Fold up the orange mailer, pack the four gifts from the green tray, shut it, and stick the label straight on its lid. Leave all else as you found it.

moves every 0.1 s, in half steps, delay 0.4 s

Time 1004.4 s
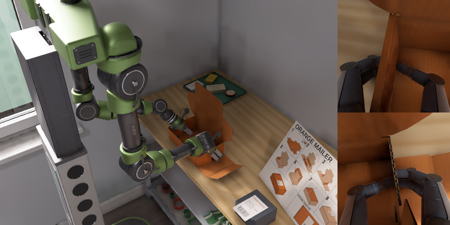C537 R538820589546585525551498414000t500497622i512510630m488511631e458749508 L508820637545579542558510419014t500513629i512482631m488482631e395748600

L502474499
L503474501i500501499
L501480502502500499500m500502499
Lt500499500
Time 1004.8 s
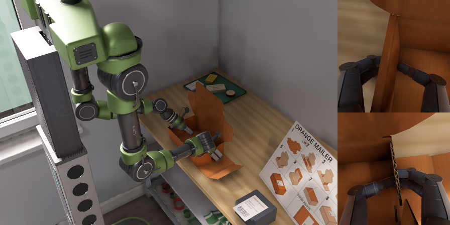C537 R539820589546585525551498414000t500498622i512510629m488511631e458749507 L508817637545578543558511419016t500515629i512482631m488482631e394748600

hold
Lm500503498
L496498501
hold
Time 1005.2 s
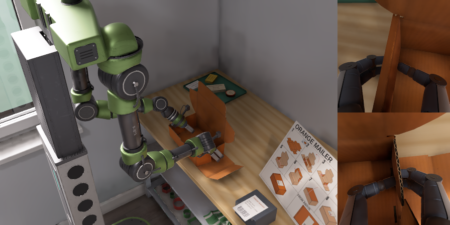C537 R539820588545585526551499414000t500498622i512510629m488510631e458749507 L508814637544578545559513420017t500515629i512482631m488481632e394748600

Lt500498500i500501499m500503498
hold
L498500501t500506500i500496499m500498498
L498506501t500513499i500490499m500493498
L498512501495504498500t500514499i500489499m500491498
